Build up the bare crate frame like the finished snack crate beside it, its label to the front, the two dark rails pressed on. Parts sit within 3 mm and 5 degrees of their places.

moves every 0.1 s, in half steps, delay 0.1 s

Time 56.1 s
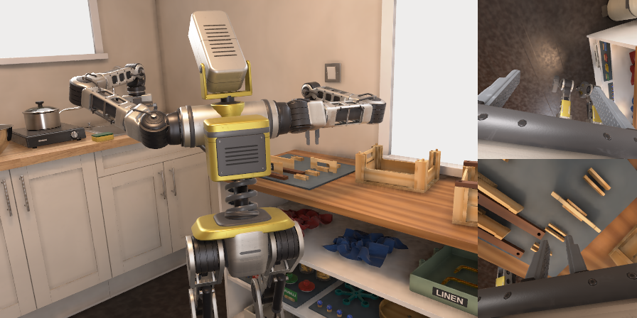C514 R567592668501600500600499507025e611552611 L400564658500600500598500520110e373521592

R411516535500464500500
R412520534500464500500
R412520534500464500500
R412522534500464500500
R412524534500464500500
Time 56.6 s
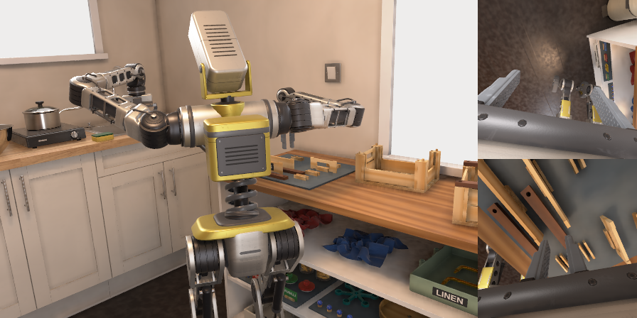C514 R543597677501600500592499539025e598558630 L400564658500600500598500520110e373521592

R416524532500466503500
R425524529500468503500
R439524524500472500500
R457524517500480500500
R476520509502488501500
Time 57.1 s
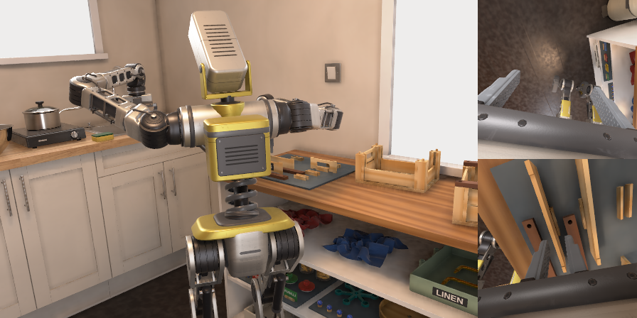C514 R524604685501600500577500564025e582562643 L400564658500600500598500520110e373521592

R490510503
R497502500500498500500
hold
hold
R500512497
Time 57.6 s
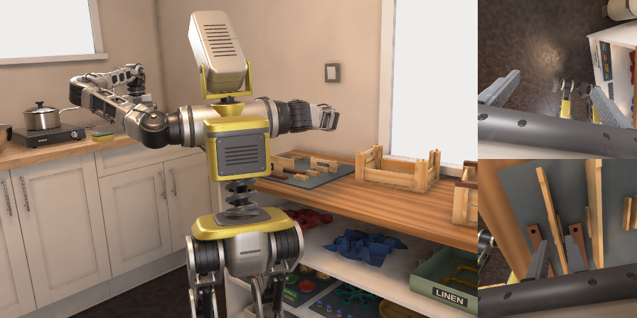C514 R521606686500600500574500567025e579563645 L400564658500600500598500520110e373521592

R500524497
R500532497
R500532500
R500526500
R500518500
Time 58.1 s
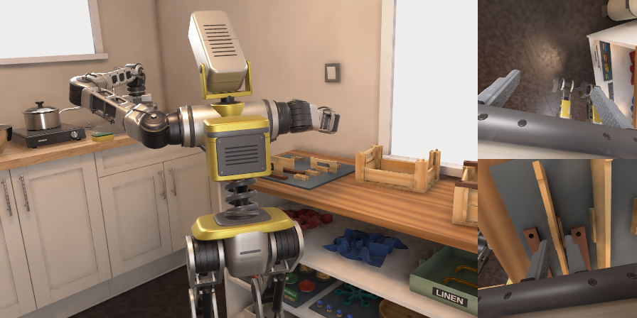C514 R521612685500600500574500567025e580566644 L400564658500600500598500520110e373521592

hold
R500504500
hold
R500500500
R500500500500502500475
hold
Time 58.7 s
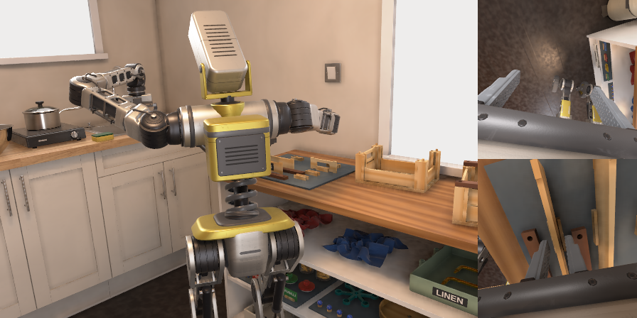C514 R521614685500600500574500567025e580567644 L400564658500600500598500520110e373521592

hold
hold
R500496500
R500482500
R500462500
R500440500
